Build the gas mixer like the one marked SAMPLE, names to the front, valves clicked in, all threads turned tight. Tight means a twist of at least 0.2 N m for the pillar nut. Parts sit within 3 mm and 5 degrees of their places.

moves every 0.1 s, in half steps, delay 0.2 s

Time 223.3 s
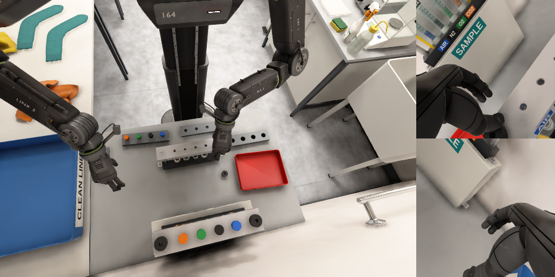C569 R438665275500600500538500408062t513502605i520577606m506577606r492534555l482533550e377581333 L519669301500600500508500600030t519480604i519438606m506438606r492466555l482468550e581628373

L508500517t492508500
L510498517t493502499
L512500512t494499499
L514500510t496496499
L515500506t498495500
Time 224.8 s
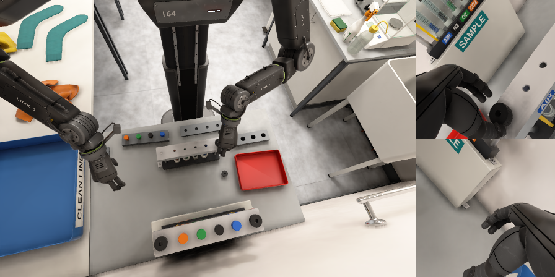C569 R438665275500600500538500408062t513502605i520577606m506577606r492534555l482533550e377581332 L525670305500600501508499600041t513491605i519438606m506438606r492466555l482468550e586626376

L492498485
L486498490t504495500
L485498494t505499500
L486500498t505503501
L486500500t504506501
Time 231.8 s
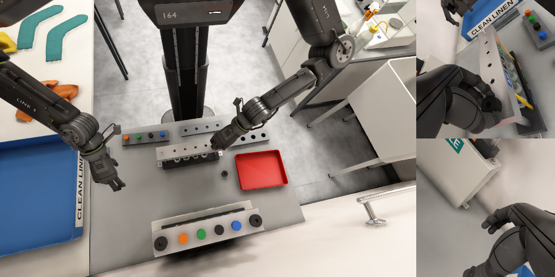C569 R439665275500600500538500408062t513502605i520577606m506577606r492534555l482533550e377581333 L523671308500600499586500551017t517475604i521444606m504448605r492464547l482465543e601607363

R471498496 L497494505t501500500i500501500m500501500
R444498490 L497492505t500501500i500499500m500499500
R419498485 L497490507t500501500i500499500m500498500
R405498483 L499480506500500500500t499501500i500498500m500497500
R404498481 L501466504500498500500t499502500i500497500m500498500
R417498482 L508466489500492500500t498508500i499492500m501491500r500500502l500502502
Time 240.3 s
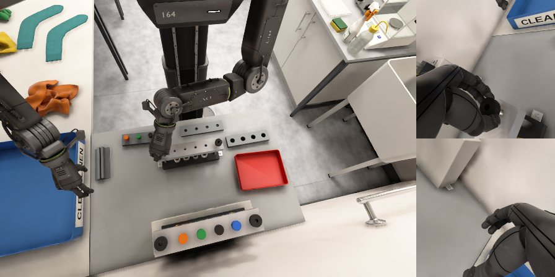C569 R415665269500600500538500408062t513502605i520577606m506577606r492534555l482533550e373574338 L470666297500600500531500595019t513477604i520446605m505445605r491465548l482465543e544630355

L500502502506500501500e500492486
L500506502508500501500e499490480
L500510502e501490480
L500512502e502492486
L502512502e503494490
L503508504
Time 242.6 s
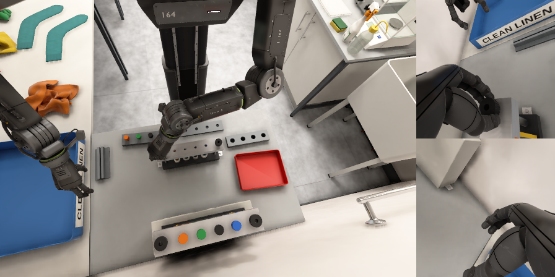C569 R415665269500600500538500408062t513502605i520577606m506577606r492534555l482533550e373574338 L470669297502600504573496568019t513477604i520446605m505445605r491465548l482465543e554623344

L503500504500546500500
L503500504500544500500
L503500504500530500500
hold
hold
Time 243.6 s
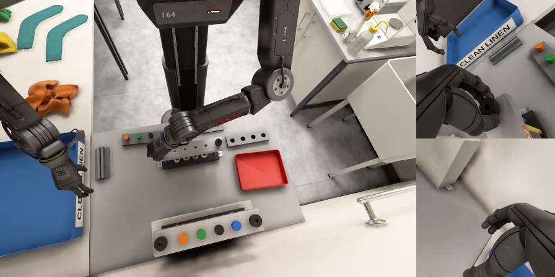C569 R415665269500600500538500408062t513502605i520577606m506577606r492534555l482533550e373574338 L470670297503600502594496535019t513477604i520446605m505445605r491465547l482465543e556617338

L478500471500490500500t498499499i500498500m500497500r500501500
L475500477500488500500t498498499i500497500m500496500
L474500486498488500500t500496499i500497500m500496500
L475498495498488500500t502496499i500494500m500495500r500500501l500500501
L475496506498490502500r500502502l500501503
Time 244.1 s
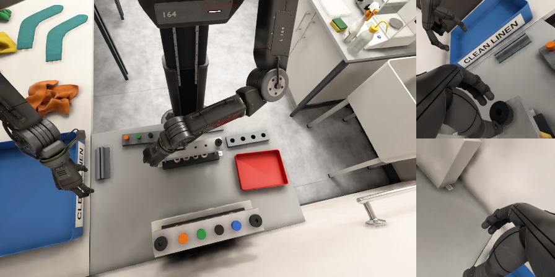C569 R415665269500600500538500408062t513502605i520577606m506577606r492534555l482533550e373574338 L467670292504600503591495540031t510487605i520444605m505443604r491465547l482465543e552616336

L478496513498490502500t505495500m500497501r500501505
L480496519498488502500t508494500l501501504e490500499
L485496522498488500500t511494500r500500503e498498498
L490496528498488500500t515494501r500500502l500501503e504498497
L496496531500488502500t518495501r500500502e508504503
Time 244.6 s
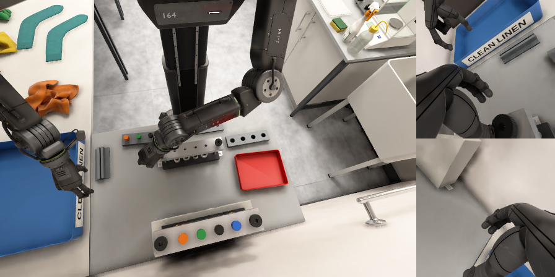C569 R415665269500600500538500408062t513502605i520577606m506577606r492534555l482533550e373574338 L464670292503600502588496546035t502485603i520438605m505438605r492467552l482467547e548617337

L505498532500488502500t520501502
L518500524500486500500t515508502r500500501l501500501
L524500515498488500500t507510501r500500501
L527500502500488500500t496506501
L524500497500488500500t491503500
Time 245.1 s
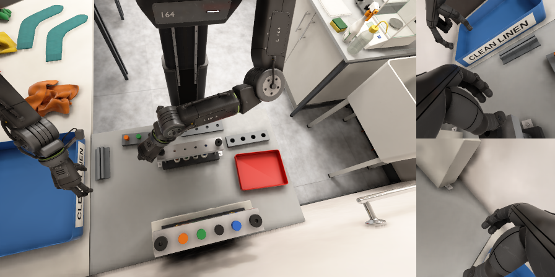C569 R414665270500600500538500408062t513502605i520577606m506577606r492534555l482533550e373574339 L463670297503600502585496553029t522479604i520438605m505438605r492467554l482468550e550617337

L521500491500488500500t491501500
L516498488498490500500t492500500
L516498482498490500500t491499500
L511498476498490500500t490497500
L505500475500490500500t489495499
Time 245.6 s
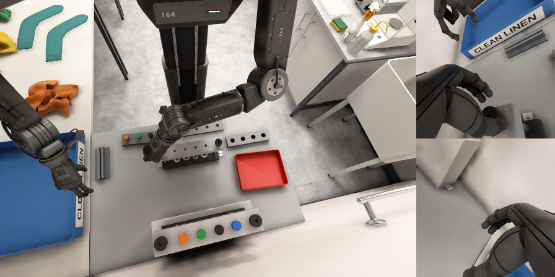C569 R414665270500600500538500408062t513502605i520577606m506577606r492534555l482533550e373574338 L467670296502600502580497559036t519487605i520438605m505438605r492467555l482467550e553618339

L495500477500490500500t491492499
L487498482498490500500t495491498
L482496488498490500500t500491499
L481496497498490500500t503495499
L482498505498490500500t505496500
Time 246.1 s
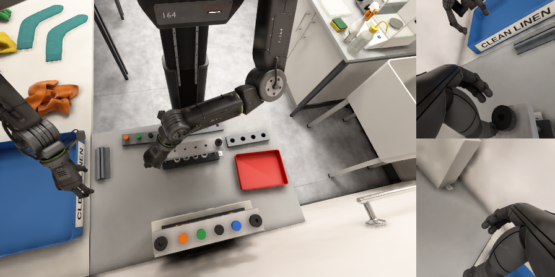C569 R415665269500600500538500408062t513502605i520577606m506577606r492534555l482533550e373574338 L467670291502600502576497565033t505483604i520438605m505438605r492467555l482467550e552618338

L481498511498490502500t506497500
L484498516500490502500t508498501
L489498522500488502500t510501501
L494498527500488500500t511504502
L502500528500488500500t510508502
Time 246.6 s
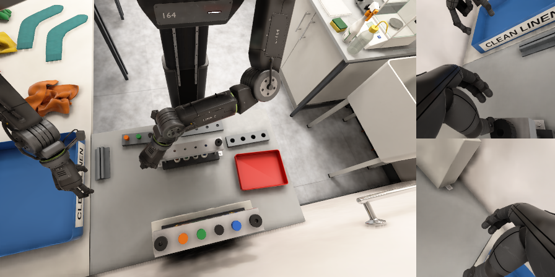C569 R415665269500600500538500408062t513502605i520577606m506577606r492534555l482533550e373574338 L464670291501600502571498570025t506476603i520438605m505438605r492467555l482467550e548619339

L512502527500490500500t508511502
L521502519498490500500t504513502
L526502512498490500500t500512501
L525500507498490500500t497509500
L524500499500490500500t495505500
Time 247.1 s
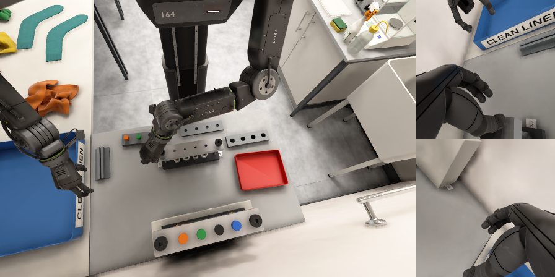C569 R415665270500600500538500408062t513502605i520577606m506577606r492534555l482533550e373574339 L464670295501600502566498575032t519483605i520438605m505438605r492467555l482467550e548622342

L521498493500490500500t494502500
L518498487500490500500t495499500
L514498484500490500500t495497500
L509500480500490500500t495495500
L503500479500490500500t497493500
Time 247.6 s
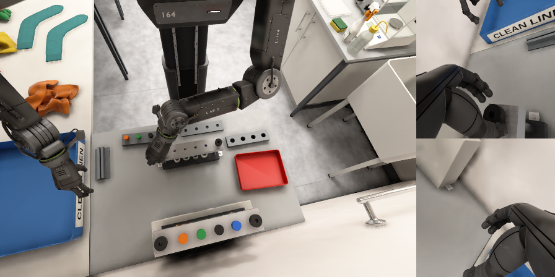C569 R415665269500600500538500408062t513502605i520577606m506577606r492534555l482533550e373574338 L469670294501600502560498580040t514491605i520438605m505438605r492467555l482467550e551623344

L495498480498490500500t499492499
L488498484498488500500t500490499
L484498488498488500500t502489499e475494493
L479498497498490500500t504489499e477492491
L478498503498490500500t507490500e480492489
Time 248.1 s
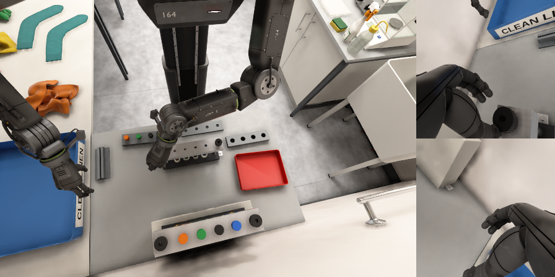C569 R415665269500600500538500408062t513502605i520577606m506577606r492534555l482533550e373574338 L469670290501600501554498584038t507489604i520438605m505438605r492467555l482467550e549622343

L477498511500490500500t509492500e482494490
L480498519500488502500t511496500e487496494
L487498524500488502500t511501501e493496497
L496500527498488500500t509506502e500498498
L506500527498490500500t505509502e506498497
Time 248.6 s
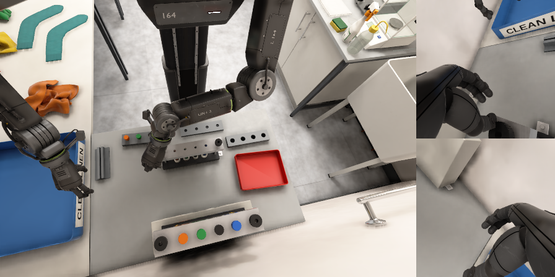C569 R415665269500600500538500408062t513502605i520577606m506577606r492534555l482533550e373574338 L465670290501600501548499588022t511473602i520438605m505438605r492467555l482467550e546621341

L514500524500490500500t502510502e512498498
L521500519500490500500t499510501e514500500
L522500513500490500500t497508501
L525500507500490500500t495508501
L526500500500490500500t493506500
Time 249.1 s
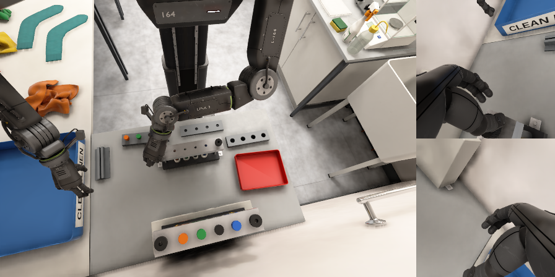C569 R415665269500600500538500408062t513502605i520577606m506577606r492534555l482533550e373574338 L466670294500600501542499591030t520481604i520438605m505438605r492467555l482467550e547621341

L525498492500490500500t491503500
L521498489500490500500t491500499
L515498490t492497499
Lt494495499
Lt497494499
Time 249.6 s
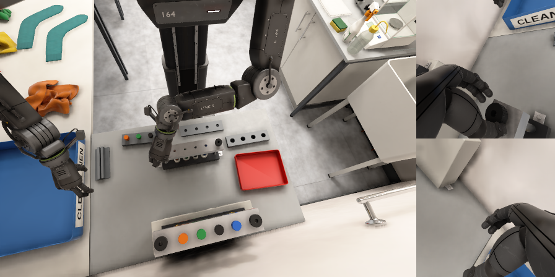C569 R415665269500600500538500408062t513502605i520577606m506577606r492534555l482533550e373574338 L470670294500600501535499594040t513491605i520438605m505438605r492467555l482467550e550622342

Lt499494500
L500498502498500500500t501494500
Lt502494500
Lt503494500
Lt504494500
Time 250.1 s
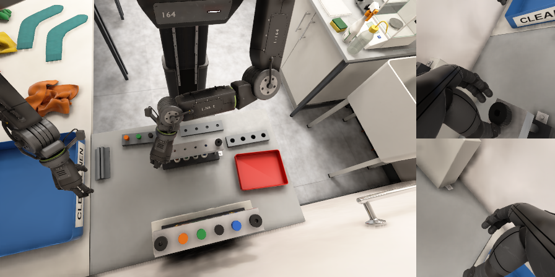C569 R415665269500600500538500408062t513502605i520577606m506577606r492534555l482533550e373574338 L471670293500600501534499594036t508486604i520438605m505438605r492467555l482467550e550622342

L502500498t505493500
L501500490t505493500
L498500484t505492499
L493500481t506491499
L488498484
L482498486t507491499e481486482
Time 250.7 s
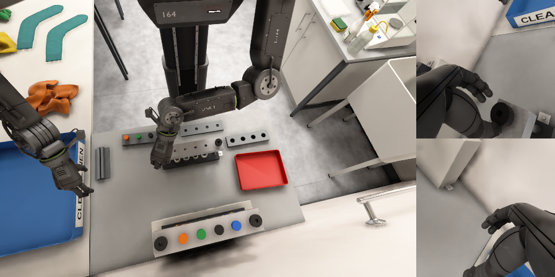C569 R415665269500600500538500408062t513502605i520577606m506577606r492534555l482533550e373574338 L471670292500600500534499594036t510487605i520438605m505438605r492467555l482467550e550621342

L477498493t508491499e481484480
L474498502t508494499e481482480
L475498510t509497500e482488486
L478498517t508502501
L487498522t505505502
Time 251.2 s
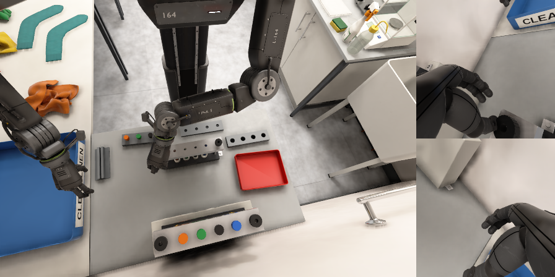C569 R415665269500600500538500408062t513502605i520577606m506577606r492534555l482533550e373574338 L468670288501600500534499594025t511476603i520438605m505438605r492467555l482467550e547619339

L493500525t502508502
L501498524t499508501
L507500523t497510501
L513500520t496510501
L521500517t494510501
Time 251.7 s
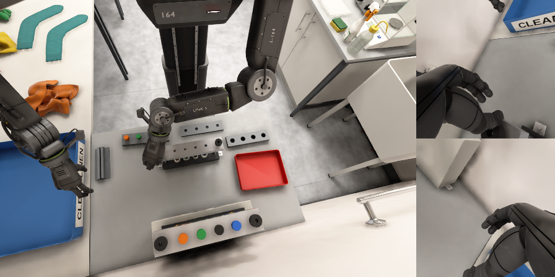C569 R414665269500600500538500408062t513502605i520577606m506577606r492534555l482533550e373574338 L465670292500600500534500594026t519476604i520438605m505438605r492467555l482467550e545619339

L524500511t493508500
L525500505t492506500
L524500497t491503500
L523498489t492500500
L516498484t495497500
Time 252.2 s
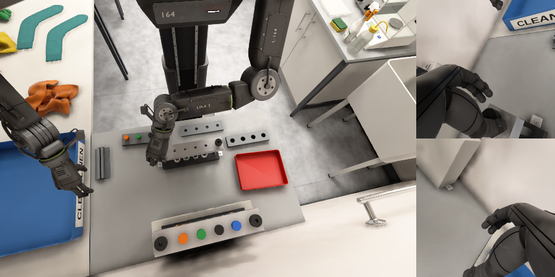C569 R415665269500600500538500408062t513502605i520577606m506577606r492534555l482533550e373574338 L468670295500600500534500594037t517488605i520438605m505438605r492467555l482467550e549620340

L510498482t498496500
L503498481t500494499
L497498482t501494499
L490498485t503493499
L484498488t504492500
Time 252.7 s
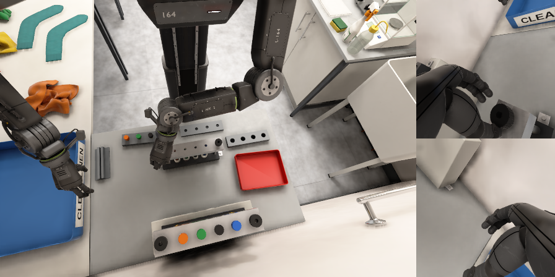C569 R415665269500600500538500408062t513502605i520577606m506577606r492534555l482533550e373574338 L471670291500600500534499594038t508489605i520438605m505438605r492467555l482467550e550619340

L479498493t506492500
L476498499t508492500
L475498508t510493500
L476498518t511496500
L483500525t511501501
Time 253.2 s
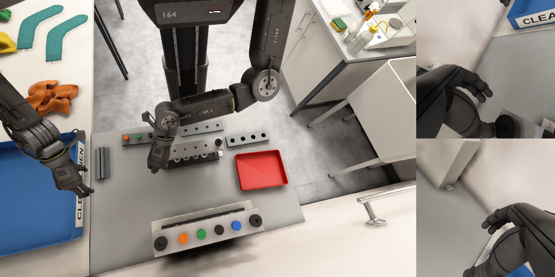C569 R415665269500600500538500408062t513502605i520577606m506577606r492534555l482533550e373574338 L469670288501600500534500594032t505483604i520438605m505438605r492467555l482467550e547618338

L492500527t508505502e496502503
L500500528t505508502
L508500525t502510502
L513500522t499511501
L519500518t496511501
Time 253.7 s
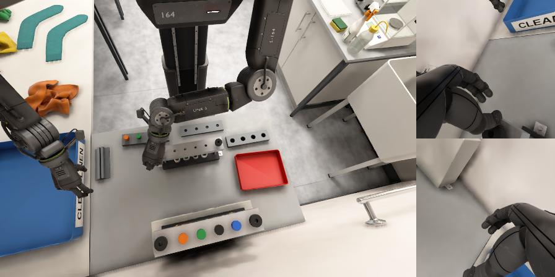C569 R414665269500600500538500408062t513502605i520577606m506577606r492534555l482533550e373574338 L465670292500600500534500594025t518475604i520438605m505438605r492467555l482467550e545619339

L522500513t494510501
L525500505t493507500
L524500497t493502500
L521500491t493499499
L514498486t495497500
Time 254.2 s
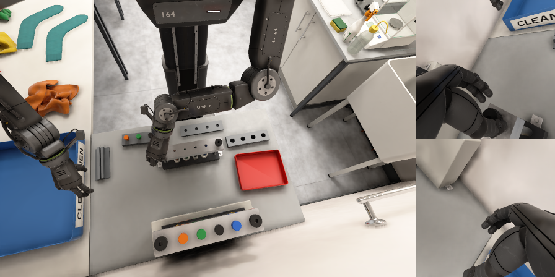C569 R415665269500600500538500408062t513502605i520577606m506577606r492534555l482533550e373574338 L468670295500600500534500594038t517489605i520438605m505438605r492467555l482467550e549620340

L510498482t497495499
L506498483t499493500
Lt501493500
Lt502492500
Lt503491499
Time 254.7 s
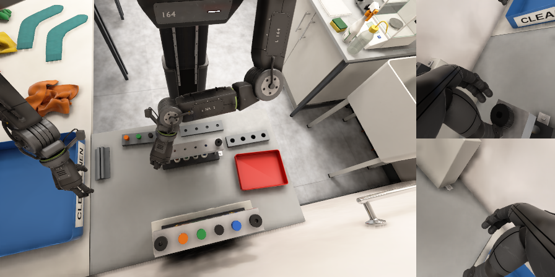C569 R415665269500600500538500408062t513502605i520577606m506577606r492534555l482533550e373574338 L471670292500600500534499594039t509490604i520438605m505438605r492467555l482467550e551619340

Lt503491499
Lt504491499
Lt505492499
Lt505492499
L496498501t506492500
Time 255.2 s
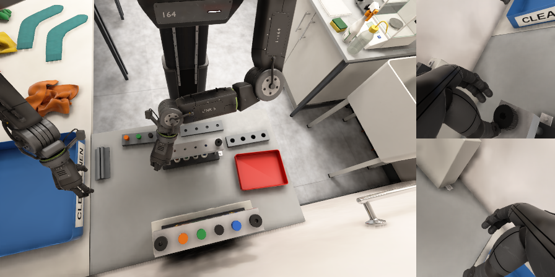C569 R415665269500600500538500408062t513502605i520577606m506577606r492534555l482533550e373574338 L471670291500600500534500594035t509485604i520438605m505438605r492467555l482467550e550619339

L493498497
L491498493t507494500
L489498493
L485498496t508496499
L484498498
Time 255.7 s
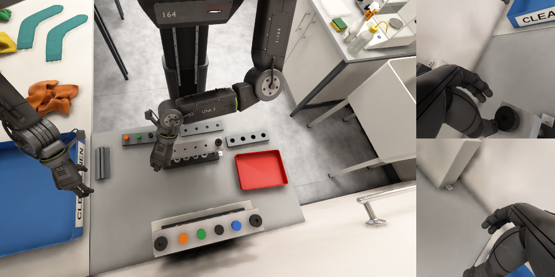C569 R415665269500600500538500408062t513502605i520577606m506577606r492534555l482533550e373574338 L471670290500600500534500594031t510481604i520438605m505438605r492467555l482467550e550619339

L482498503t508500500
L483498506t507503501
L483500510t506505501
L484500512t505507501
L486500514t503509501
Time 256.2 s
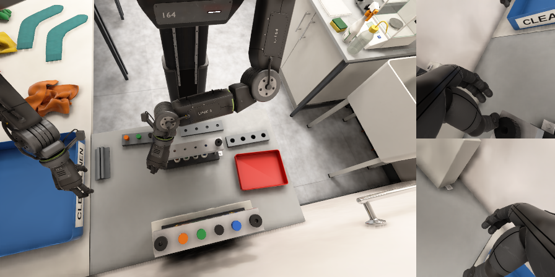C569 R415665269500600500538500408062t513502605i520577606m506577606r492534555l482533550e373574338 L468670288500600500534500594025t514476603i520438605m505438605r492467555l482467550e547618338

L490500518t501511502
L495502519t500511502
L497502521t498512501
L501502522t497512501
L505500521t495512501
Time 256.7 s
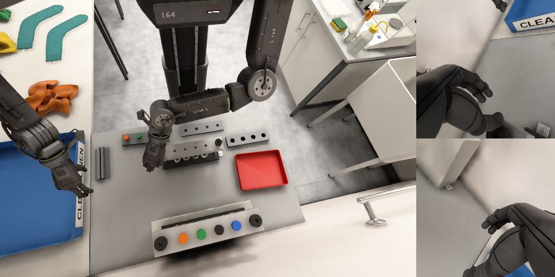C569 R414665269500600500538500408062t513502605i520577606m506577606r492534555l482533550e373574338 L465669290500600500534500594028t518478604i520438605m505438605r492467555l482467550e545619339

L509500521t493511501e508500501
L512500516t492508500
L516500514t492505499
L516500510t492501499
L515500508t494497499
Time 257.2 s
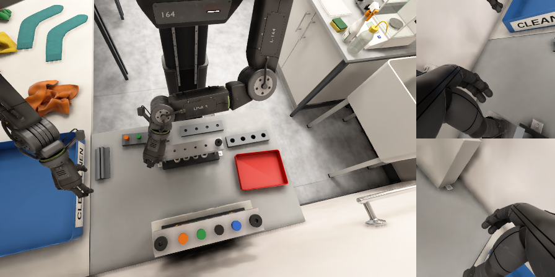C569 R415665269500600500538500408062t513502605i520577606m506577606r492534555l482533550e373574338 L465670293500600500534500594039t517489605i520438605m505438605r492467555l482467550e546619340

L517500504t496495500
L516498502t497494500
L516498498t499493500
L513498494t500493500
L513498492t501492500
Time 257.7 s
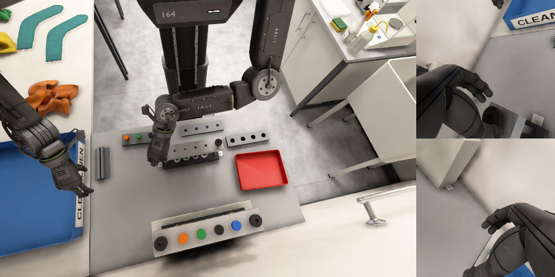C569 R415665269500600500538500408062t513502605i520577606m506577606r492534555l482533550e373574338 L469670294500600500534500594039t509490605i520438605m505438605r492467555l482467550e549620340

L510498488t501492499
L508500487t501490499
L506500483t500489499
L501498482t500488499
L497498482t500486498
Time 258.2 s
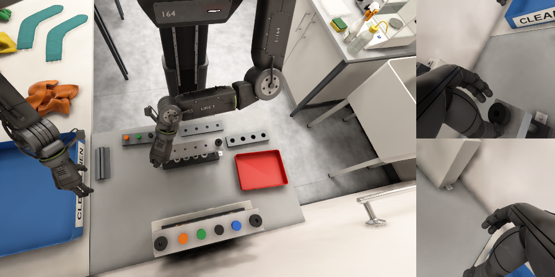C569 R415665270500600500538500408062t513502605i520577606m506577606r492534555l482533550e373574338 L471670293500600500534499594039t512489605i520438605m505438605r492467555l482467550e551619340

L494498483t500484498
L490498483t501481498
L500500502500500500500t502478497
Lt503475497
Lt504473496
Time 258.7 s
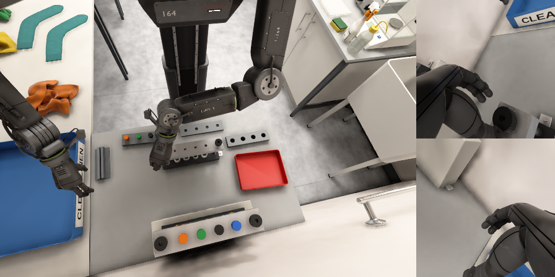C569 R415665270500600500538500408062t513502605i520577606m506577606r492534555l482533550e373574338 L470670291501600501534499594044t510494605i520438605m505438605r492467555l482467550e549619339

Lt504474496
Lt505474495
L499498496t505474495
Lt505474494
L507498491498500502500t506474494
